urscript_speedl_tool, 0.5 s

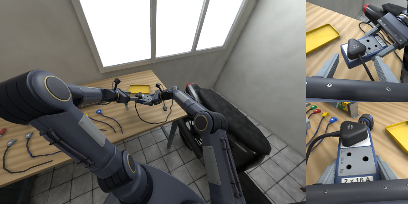R -47 553 560, -83 51 23, 28 1 96, 70. L -138 481 525, 59 55 59, 71 -1 -70, 72. Camera 672, 0 72 70, 100 0 0

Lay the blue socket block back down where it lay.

speedl(in_tool([0.000, 0.000, -0.001, 0.00, 0.00, 0.00]), a=5) # right
rq_move(116) # right
speedl(in_tool([-0.002, 0.001, 0.030, 0.02, 0.01, 0.00]), a=5) # left
rq_move(88) # left
